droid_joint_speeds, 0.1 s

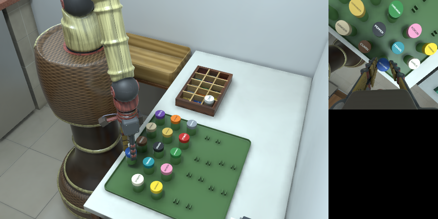R joints 43 19 42 98 0 20 -84, 383 -330 821, 1 -1 -100, 66 -75 1, 39. Torso joints 262. Camera 763 -1011 1702, -26 70 -66, 94 35 0

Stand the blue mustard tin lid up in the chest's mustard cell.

[-0.18, -0.37, -0.11, 0.24, -0.01, 0.23, 0.18, 0.73, 0.000]
